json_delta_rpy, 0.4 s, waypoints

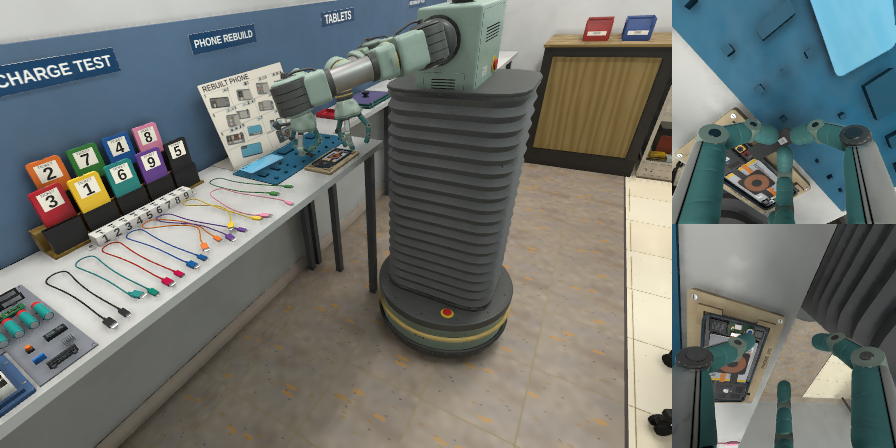R 315 154 856, -22 4 -97, -96 16 22, 73, tips 0 -45 146, 38 22 147, -38 22 147. L 457 260 837, 10 -2 -100, 99 -8 10, 16, tips 0 16 132, 14 -7 132, -14 -7 132. Base. Camera -328 1200 1310, 49 -68 -54, -84 -54 -8

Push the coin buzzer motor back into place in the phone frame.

{"right": {"position": {"x": 3.7, "y": 2.2, "z": -4.7}, "rotation": {"roll": -0.2, "pitch": 2.1, "yaw": -2.5}, "grip": 0.52, "thumb": {"thumb_x": 0.0, "thumb_y": -0.7, "thumb_z": 0.4}, "index": {"index_x": 0.7, "index_y": 0.2, "index_z": 0.1}, "middle": {"middle_x": -0.6, "middle_y": 0.5, "middle_z": 0.0}}, "left": {"position": {"x": -0.1, "y": 0.1, "z": 0.0}, "grip": 0.01, "thumb": {"thumb_x": 0.0, "thumb_y": -2.2, "thumb_z": -1.5}, "index": {"index_x": -4.7, "index_y": 1.3, "index_z": -2.4}, "middle": {"middle_x": 5.0, "middle_y": 2.0, "middle_z": -2.6}}, "base": {"forward": -0.1, "left": 0.0, "turn_left": 0.0}}
